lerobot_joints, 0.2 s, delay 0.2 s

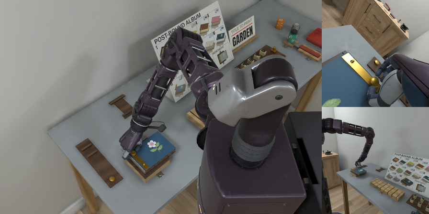R joints 63 80 -125 100 7 8 48, 308 -330 860, 1 0 -100, 68 74 1, 14, tips 14 20 91, 14 58 92, 6 36 62, -8 34 56, -18 33 50. Torso joints 803. Base. Camera 214 313 1895, -1 -64 -77, -100 2 0
{"j1.pos": 63.3, "j2.pos": 80.2, "j3.pos": -124.7, "j4.pos": 100.1, "j5.pos": 7.4, "j6.pos": 8.2, "j7.pos": 47.5, "grip.pos": 18, "thumb_x.pos": 14.2, "thumb_y.pos": 20.3, "thumb_z.pos": 90.5, "index_x.pos": 14.0, "index_y.pos": 58.5, "index_z.pos": 92.0, "middle_x.pos": 5.6, "middle_y.pos": 36.1, "middle_z.pos": 62.0, "ring_x.pos": -8.0, "ring_y.pos": 33.5, "ring_z.pos": 55.6, "little_x.pos": -17.8, "little_y.pos": 32.9, "little_z.pos": 49.8, "t1.pos": 802.6, "forward.pos": 0.0, "left.pos": 0.0, "turn_left.pos": 0.0}

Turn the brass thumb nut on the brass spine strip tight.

{"j1.pos": 68.9, "j2.pos": 76.8, "j3.pos": -128.9, "j4.pos": 93.9, "j5.pos": -17.5, "j6.pos": 21.4, "j7.pos": 60.3, "grip.pos": 18, "thumb_x.pos": 14.3, "thumb_y.pos": 20.3, "thumb_z.pos": 90.5, "index_x.pos": 13.7, "index_y.pos": 58.5, "index_z.pos": 91.9, "middle_x.pos": 5.7, "middle_y.pos": 36.1, "middle_z.pos": 62.1, "ring_x.pos": -8.0, "ring_y.pos": 33.4, "ring_z.pos": 55.6, "little_x.pos": -17.6, "little_y.pos": 32.9, "little_z.pos": 49.9, "t1.pos": 802.6, "forward.pos": 0.0, "left.pos": 0.0, "turn_left.pos": 0.0}
